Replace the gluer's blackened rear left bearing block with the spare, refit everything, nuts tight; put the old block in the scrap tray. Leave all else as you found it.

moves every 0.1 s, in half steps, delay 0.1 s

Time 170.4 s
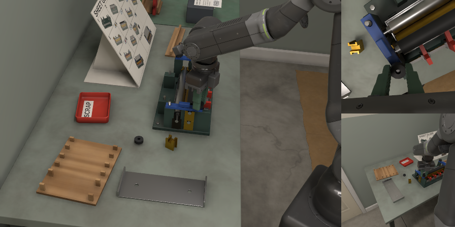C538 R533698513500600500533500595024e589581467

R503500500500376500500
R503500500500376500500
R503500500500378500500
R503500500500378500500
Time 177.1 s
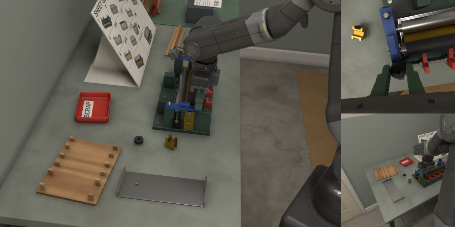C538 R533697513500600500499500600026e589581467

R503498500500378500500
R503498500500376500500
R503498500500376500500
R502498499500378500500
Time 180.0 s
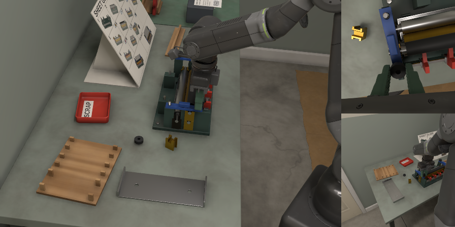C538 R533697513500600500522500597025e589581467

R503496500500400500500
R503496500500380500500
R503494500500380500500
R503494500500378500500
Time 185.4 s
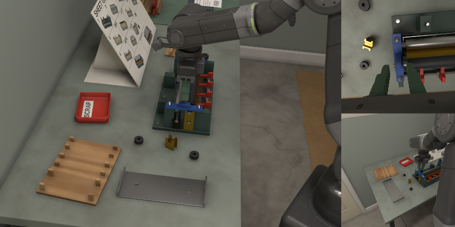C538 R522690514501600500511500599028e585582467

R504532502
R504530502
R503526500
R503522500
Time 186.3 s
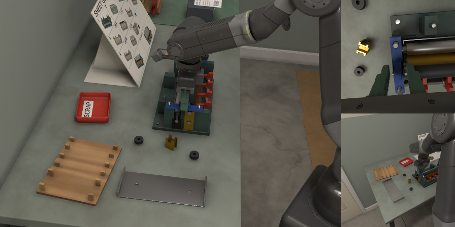C538 R522699514500600500510500599028e581584469

hold
hold
hold
hold
hold
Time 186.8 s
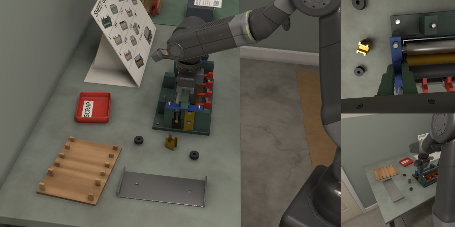C538 R522699514500600500510500599011e581584469

hold
R503486500
R503472500
R503462500
R499460496
R490464478
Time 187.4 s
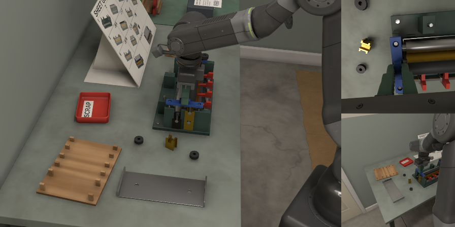C538 R522692514500600500510500599011e585582467

R478480456
R463514432
R455548418
R451566411
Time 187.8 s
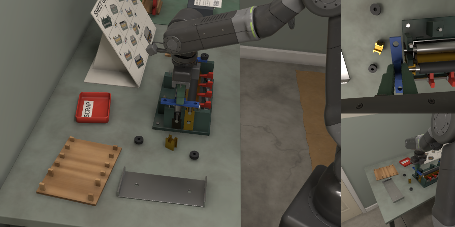C538 R516693503500600500510500599011e581583463

R451570411
R455572415498502501500
R461576426
R473568450
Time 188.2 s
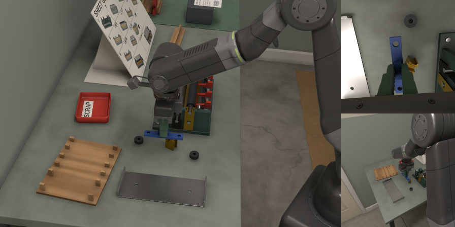C538 R506708485500600500511500599011e569589457

R487556474
R498540491
R502526499
hold
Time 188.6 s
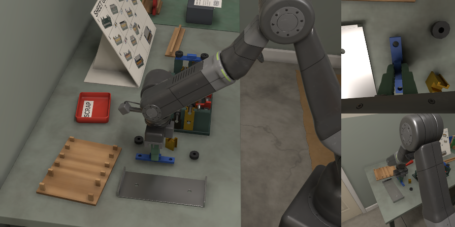C538 R503720479500600500511500599011e562594456

hold
R503498500
hold
R503500500501500502517
hold
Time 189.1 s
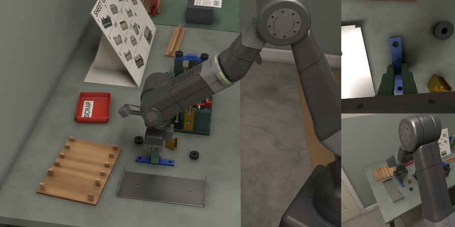C538 R503720479500600500511500599011e562594456

hold
hold
hold
hold
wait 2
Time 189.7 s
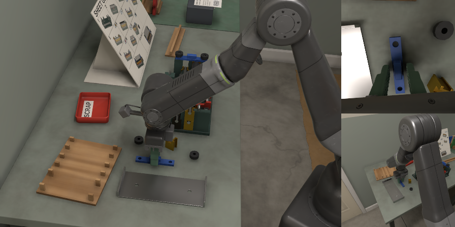C538 R503721479499600500511500599028e562594456

R503472500499504498500
R504444505499512496500
R509412518500534487500
R513394536499554480500
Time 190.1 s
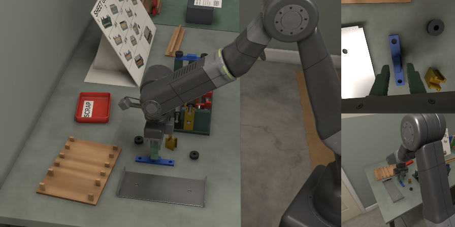C538 R503710481504600500522499597028e567590456

R517398563503568475500
R520416589507572474500
R522442611510568474500
R525462624511564476500
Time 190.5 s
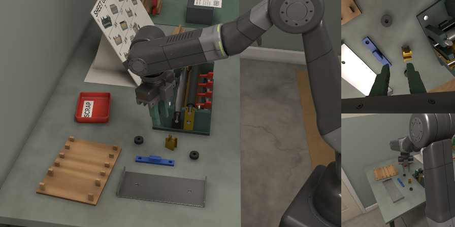C538 R507691501523597498569486571028e568590464

R526482628511560476500
R524494629514554476500
R523504628517552476500
R525512626520554477500
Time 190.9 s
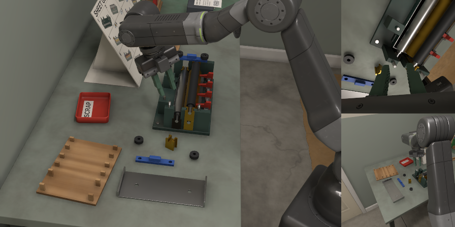C538 R511690528538593495587466536028e560600478

R524528622524556476500
R522540611526556474500
R516548574524546478500
R512546537519532485500
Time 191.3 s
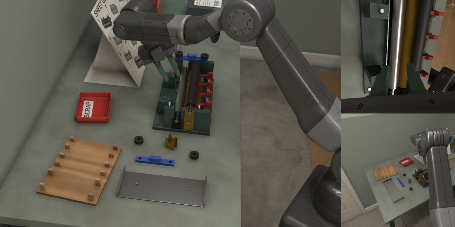C538 R514699548551586494586449496028e551616493

R506528511509514492500
R504510502503504497500
hold
hold
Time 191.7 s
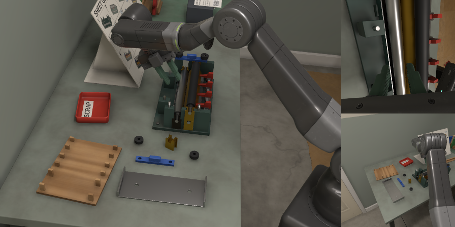C538 R515701549552585494584447490028e549619495

R512516498
R522532498
R526540497
R526536497
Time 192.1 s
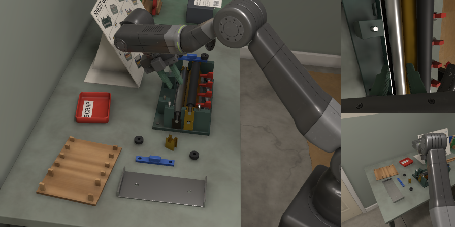C538 R518707549552585494584447491028e550619495

R523528497
R516520497
R509510498
hold
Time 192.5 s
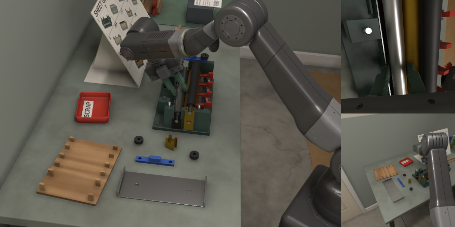C538 R521712548552585494584447491028e550619495

R504500499500500500472
R503502500
hold
hold
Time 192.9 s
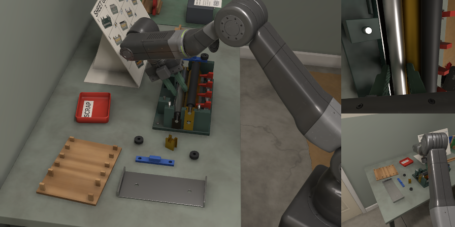C538 R521712548553585494584447491025e550619495

hold
hold
hold
hold
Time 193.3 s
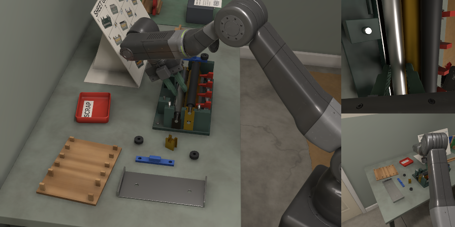C538 R521712548553585494584447491025e550619496

hold
R503486500498500501500
R503470500494500502500
R503452500488500502500
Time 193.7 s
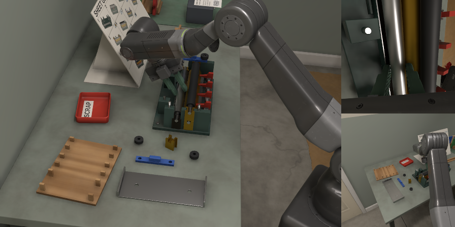C538 R521709548552585493585447492025e551618496

R502448496484500503500
R498454478486500501500
R497462461490500500500
R496460457499498498500
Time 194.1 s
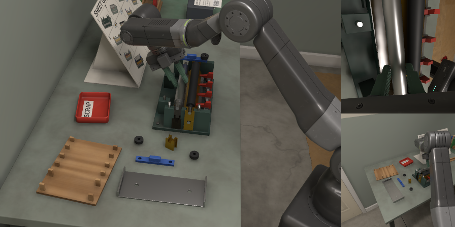C538 R520700543551584484585448497025e553615494

R497448464504498499500
R494434474505494503500
R486430476503488507500
R464454452494474515500
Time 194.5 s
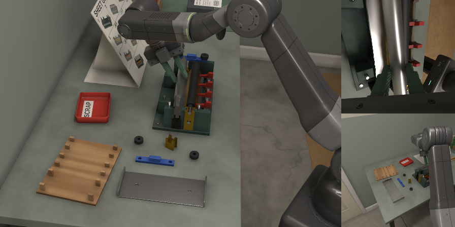C538 R519688537550586490587450500025e557607487

R437486422485464520500
R426506405483458521500
R424512402483458521500
R424516402485458520500
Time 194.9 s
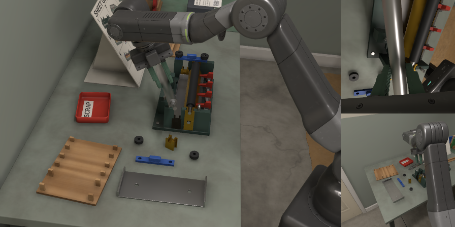C538 R504688519539592493589465530025e555603476

R422518403488460520500
R425518404488460520500
R425518404489458519500
R422520403491458520500
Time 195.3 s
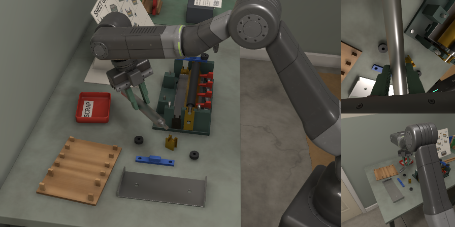C538 R488693498528596495579480559025e551604466

R422520403492458519500
R425520404495458519500
R425520404495458519500
R424518405497458518500
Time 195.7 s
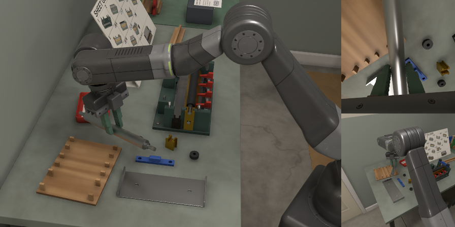C538 R471698477516599497558493581025e546608455

R424518405497458518500
R424520405499458518500
R427518410501460517500
R442512428501468514500
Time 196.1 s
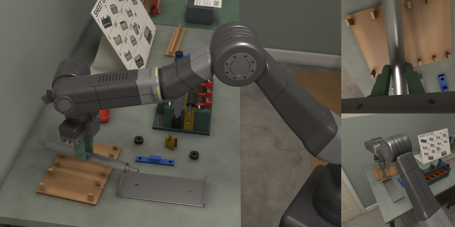C538 R453703455503600500528499596025e540614445

R461506452500478510500
R482500478499488506500
hold
R503494500
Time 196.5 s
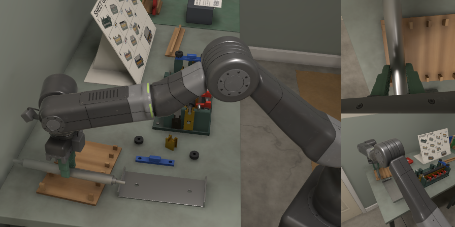C538 R449704450500600500521500598025e538617441

hold
hold
R503496500
R503506503
R501526504
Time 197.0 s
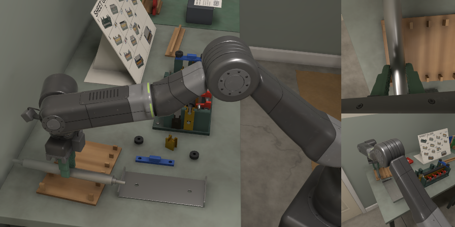C538 R449705450500600500521500598025e538618441

R502542506500502500500
R503546507502502499500
R504540505
R504528502
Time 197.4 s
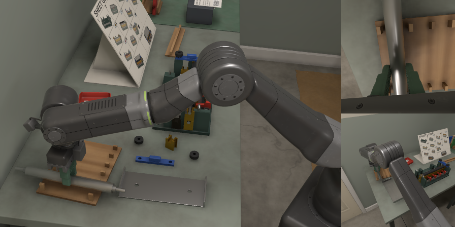C538 R449715451500600500522500598025e535622442

R503514500
hold
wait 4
R504494502
hold
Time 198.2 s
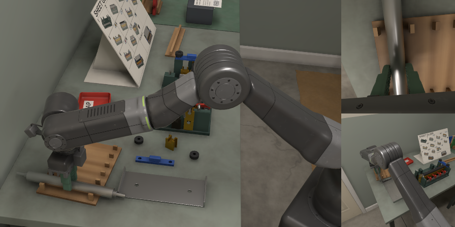C538 R449717451500600500522500598025e535622442

hold
hold
R503498500500500500517
hold
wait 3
